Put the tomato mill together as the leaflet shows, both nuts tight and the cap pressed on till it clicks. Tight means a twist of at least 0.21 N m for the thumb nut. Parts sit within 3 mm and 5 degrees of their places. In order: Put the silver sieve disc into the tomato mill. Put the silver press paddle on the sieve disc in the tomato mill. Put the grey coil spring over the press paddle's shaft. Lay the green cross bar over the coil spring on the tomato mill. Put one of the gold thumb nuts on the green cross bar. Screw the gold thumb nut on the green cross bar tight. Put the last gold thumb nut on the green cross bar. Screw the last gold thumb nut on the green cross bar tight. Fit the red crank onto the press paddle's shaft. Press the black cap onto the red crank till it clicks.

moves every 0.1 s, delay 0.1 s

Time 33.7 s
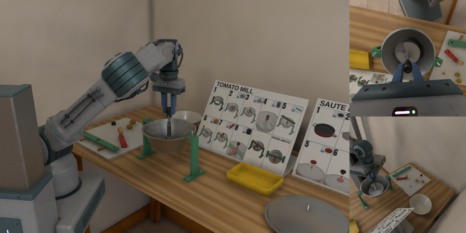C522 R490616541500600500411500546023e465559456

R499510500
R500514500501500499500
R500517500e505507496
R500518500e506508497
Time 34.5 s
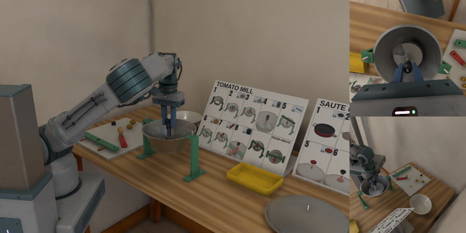C522 R490630541501600501411500546023e468564455

R500515500
R500512500
R499508500
hold
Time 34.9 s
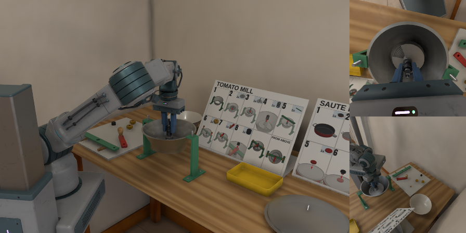C522 R490635541501600501411500546023e470565455

R500501500
hold
hold
R500500500500500500522
hold
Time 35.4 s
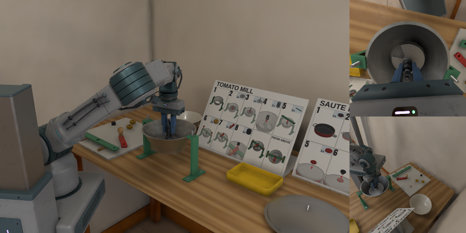C522 R490636541501600501411500546025e470565455

hold
hold
R500497500
R500487500e498498498
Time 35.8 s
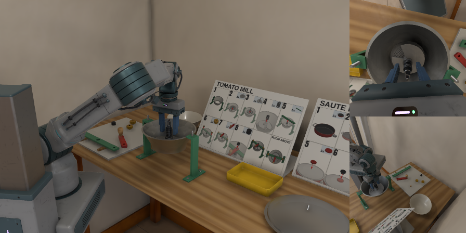C522 R490636541501600501411500546045e470565455

R500475500e495494499
R499464500e491489500
R496459502e489486502
R483464509500497500500e490486507
